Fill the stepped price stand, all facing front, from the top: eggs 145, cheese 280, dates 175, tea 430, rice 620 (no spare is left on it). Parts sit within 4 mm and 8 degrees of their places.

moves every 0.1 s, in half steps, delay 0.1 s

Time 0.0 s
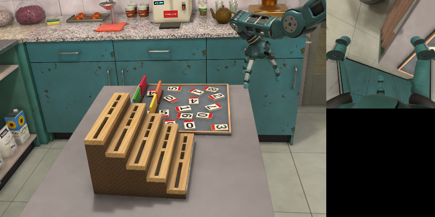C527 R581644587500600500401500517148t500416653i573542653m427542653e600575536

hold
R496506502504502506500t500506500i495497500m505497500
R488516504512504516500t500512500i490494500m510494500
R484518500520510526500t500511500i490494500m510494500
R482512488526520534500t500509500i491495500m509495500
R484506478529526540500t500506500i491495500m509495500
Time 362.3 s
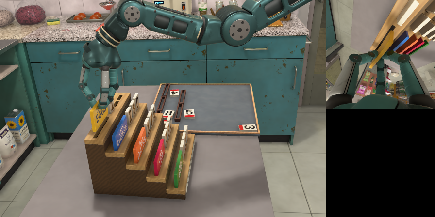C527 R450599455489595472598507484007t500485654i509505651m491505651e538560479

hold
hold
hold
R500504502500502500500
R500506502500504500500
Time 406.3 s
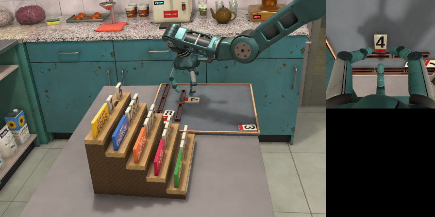C527 R511644569500600500438500422049t500467652i529517652m471516652e557589523

hold
R500498500t500502500i498499500m502499500
Rt500508500i493496500m507496500
Rt500512500i490494500m510494500
Rt500502499i498499499m502499499
R498502500t500505498i493496497m507496497
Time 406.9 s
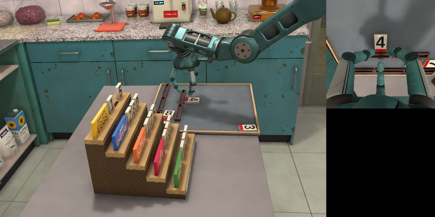C527 R511644570500600500438500421033t500476653i522513653m478512653e557589523

R496502500t500504500i497498500m504498500
Rt500503501i498499501m502499501
Rt500502501i499499501m501499501
Rt500504501i497498501m503498501
Rt500505500
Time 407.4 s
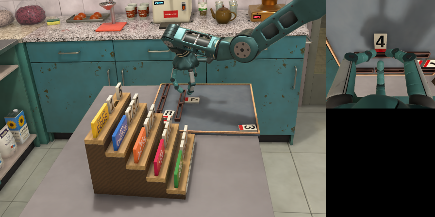C527 R510644570500600500438500422025t500479652i519511652m482511652e556588523

Rt500505500i496498500m504498500
Rt500506500i495497500m505497500
Rt500505500i495497500m505497500
Rt500505500i495497500m505497500
Rt500502499i498499499m502499499
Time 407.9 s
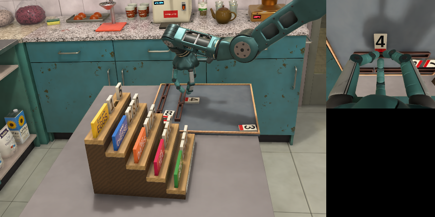C527 R510644570500600500438500421010t500488653i512507653m488507653e556588523

Rt500505498i494497497m506496497
Rt500501500i498499500m502499500
R500498500t500502499i497498499m503498499
R500486500t500504498i494497497m506497497
R498472498500502500500t500499501i500500501m500500501
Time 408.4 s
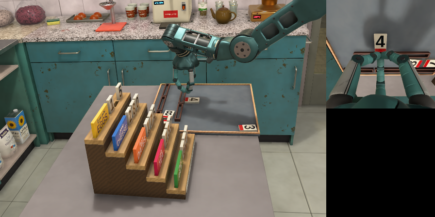C527 R510644569500600500438500421001t500492652i508505652m492504652e556588523

R494460496500506506500m499501501
R486452490502512516500
R470462476504528538500
R455476457505544560500
R449484447503552568500
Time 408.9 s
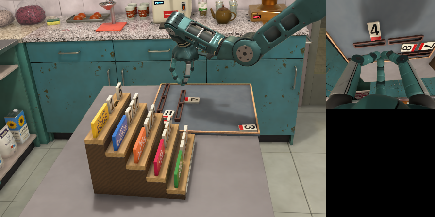C527 R504633566479598504428487432003t500490653i508505653m492505652e558591521

R449486441497556570500
R449484439491558566500
R451480439485560560500
R453476439477562552500
R457472437471562548500
